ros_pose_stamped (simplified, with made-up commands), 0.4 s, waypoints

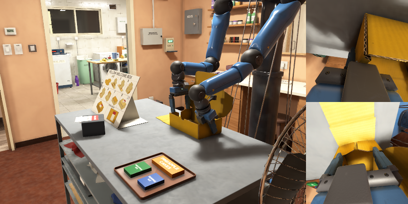R 487 -112 923, 0 14 -99, -100 2 0, 93. L 476 118 869, -47 0 -88, -1 -100 0, 14. Base. Camera 1307 893 1316, -52 -81 -26, -84 54 -3
right_pose: {position: {x: 0.4867, y: -0.1121, z: 0.9234}, orientation: {x: -0.697, y: 0.713, z: 0.050, w: 0.051}}
right_gripper: {position: 0.0933}
left_pose: {position: {x: 0.4757, y: 0.1178, z: 0.8687}, orientation: {x: 0.970, y: -0.006, z: -0.243, w: 0.000}}
left_gripper: {position: 0.0141}
base: {forward: 0.0000, left: 0.0000, turn_left: 0.000}

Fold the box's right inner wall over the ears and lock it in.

right_pose: {position: {x: 0.4887, y: -0.1113, z: 0.9138}, orientation: {x: -0.696, y: 0.714, z: 0.046, w: 0.056}}
right_gripper: {position: 0.0935}
left_pose: {position: {x: 0.4745, y: 0.1187, z: 0.8636}, orientation: {x: 0.966, y: -0.006, z: -0.258, w: 0.000}}
left_gripper: {position: 0.0038}
base: {forward: 0.0002, left: -0.0001, turn_left: -0.001}
